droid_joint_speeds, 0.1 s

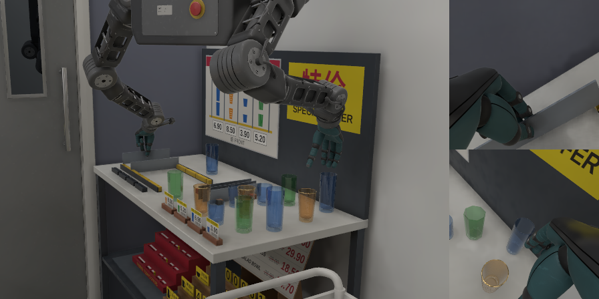R joints -58 2 17 138 32 -54 -11, 194 -283 189, -13 20 -97, 99 -2 -14, 96, tips 15 -12 123, 21 106 124, 4 106 125, -13 107 122. L joints 1 43 -20 69 -3 -52 94, 443 598 61, 7 9 -99, -40 -91 -11, 0, tips 15 -41 125, 24 -53 126, 6 -54 125, -10 -42 56. Torso joints 644. Base. Camera -1128 -829 519, 82 54 -20, 55 -83 1

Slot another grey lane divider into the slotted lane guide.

[0.00, 0.00, 0.01, 0.00, 0.00, 0.00, 0.00, 0.00, 0.000, 0.000, 0.000, 0.000, 0.000, 0.000, 0.000, 0.000, 0.000, 0.000, 0.000, 0.000, 0.06, -0.08, -0.03, -0.15, -0.07, 0.08, 0.02, 1.00, 0.000, 0.000, 0.000, 0.000, 0.000, 0.000, 0.000, 0.000, 0.000, 0.000, 0.000, 0.000, 0.000, 0.000, 0.000, 0.00]
